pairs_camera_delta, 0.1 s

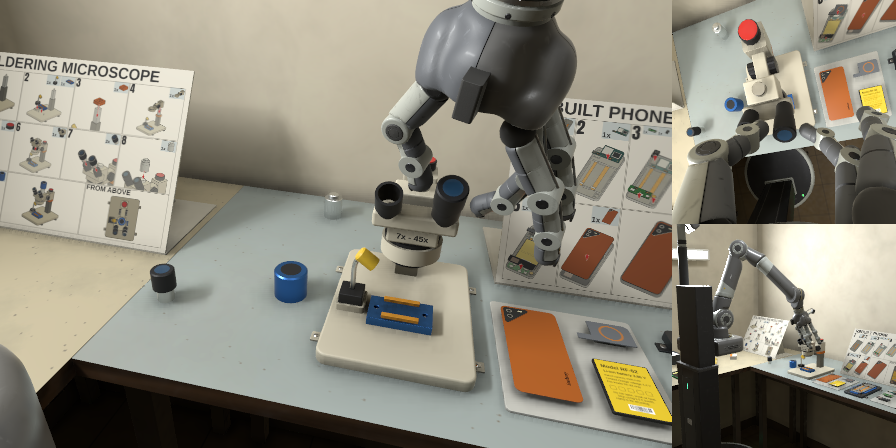R 114 -38 442, -3 63 77, 87 40 -29, 41, tips 0 -33 176, 30 102 173, 0 31 178, -30 100 173. Base. Camera 407, 5 -88 -47

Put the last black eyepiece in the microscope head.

position x=+0 y=+0 z=+0 grip=+9 thumb thumb_x=+0 thumb_y=-5 thumb_z=+0 index index_x=+0 index_y=+17 index_z=-11 middle middle_x=+0 middle_y=+4 middle_z=+0 ring ring_x=+0 ring_y=+17 ring_z=-11 | base forward=+0 left=+0 turn_left=+0.0
